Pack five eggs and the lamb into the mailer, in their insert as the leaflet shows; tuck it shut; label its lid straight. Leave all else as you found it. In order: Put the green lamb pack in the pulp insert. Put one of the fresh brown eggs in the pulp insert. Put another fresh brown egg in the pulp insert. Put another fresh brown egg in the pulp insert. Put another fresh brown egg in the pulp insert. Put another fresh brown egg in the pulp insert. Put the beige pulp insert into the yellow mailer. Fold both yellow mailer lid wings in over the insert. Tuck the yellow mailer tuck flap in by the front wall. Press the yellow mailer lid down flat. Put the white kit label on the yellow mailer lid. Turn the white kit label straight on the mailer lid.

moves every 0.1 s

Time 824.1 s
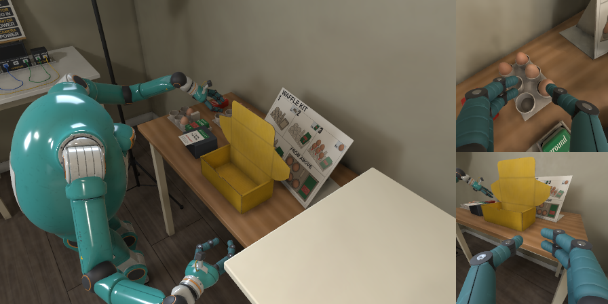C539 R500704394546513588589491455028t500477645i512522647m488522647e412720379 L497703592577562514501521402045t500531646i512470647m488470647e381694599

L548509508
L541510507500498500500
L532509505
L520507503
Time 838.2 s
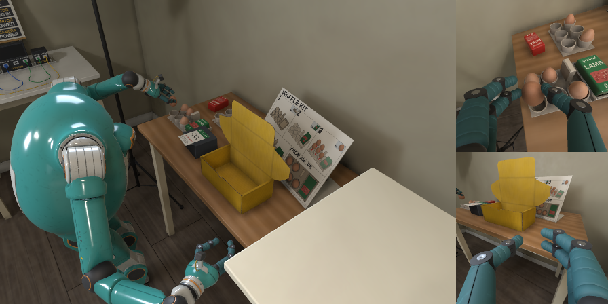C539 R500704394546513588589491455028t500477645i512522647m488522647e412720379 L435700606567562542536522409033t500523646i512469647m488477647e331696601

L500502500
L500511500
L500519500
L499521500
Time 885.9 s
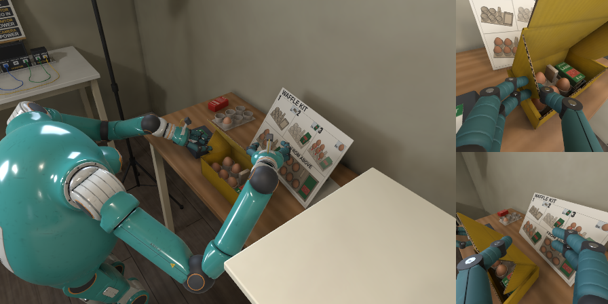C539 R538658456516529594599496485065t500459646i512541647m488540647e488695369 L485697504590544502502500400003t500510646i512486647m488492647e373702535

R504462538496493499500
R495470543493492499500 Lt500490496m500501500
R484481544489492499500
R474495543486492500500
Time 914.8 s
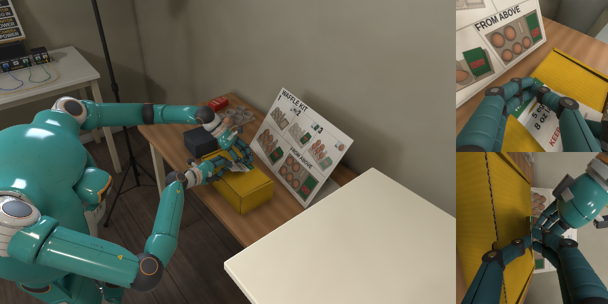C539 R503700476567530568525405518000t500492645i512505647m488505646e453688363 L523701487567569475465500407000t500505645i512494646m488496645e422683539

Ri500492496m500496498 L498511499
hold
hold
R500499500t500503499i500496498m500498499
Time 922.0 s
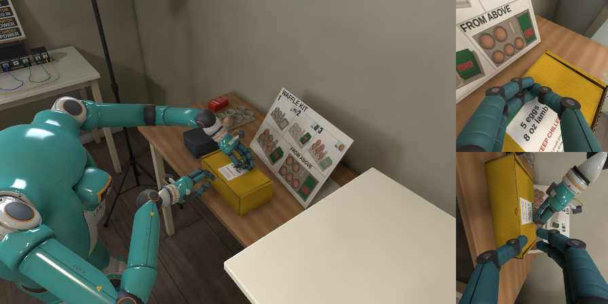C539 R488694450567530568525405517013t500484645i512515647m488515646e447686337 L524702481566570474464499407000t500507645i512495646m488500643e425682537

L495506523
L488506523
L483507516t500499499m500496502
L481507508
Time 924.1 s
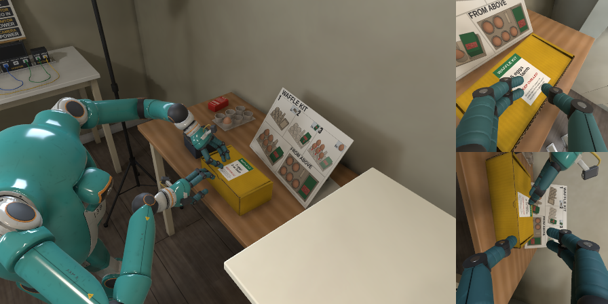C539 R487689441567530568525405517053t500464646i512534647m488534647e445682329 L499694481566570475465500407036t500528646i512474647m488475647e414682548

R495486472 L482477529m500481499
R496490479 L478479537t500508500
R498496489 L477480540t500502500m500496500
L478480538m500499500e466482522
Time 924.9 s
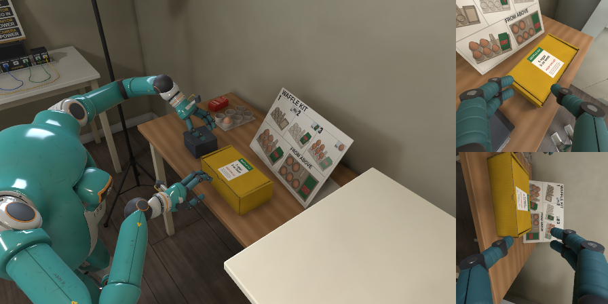C539 R485685434567530568525405517060t500461646i512538647m488538646e441675320 L484680505566570475464500407060t500539646i512463647m488462647e392668564

hold
hold
hold
hold
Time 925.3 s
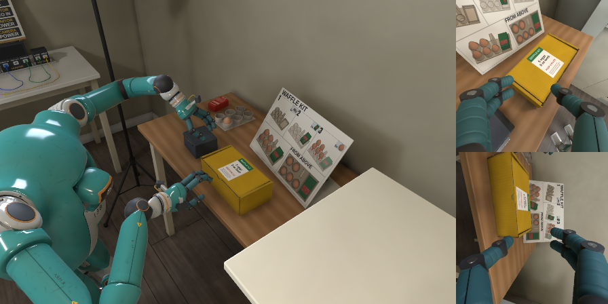C539 R486685434567530568525405517060t500461646i512538647m488538646e441676320 L484680505566570475464500407060t500539646i512463647m488462647e392668564

hold
hold
hold
hold
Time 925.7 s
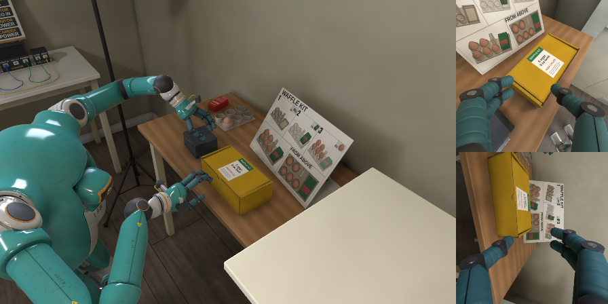C539 R486686434567530568525405517060t500461646i512538647m488538646e441676320 L484680505566570475464500407060t500539646i512463647m488462647e392668564

done
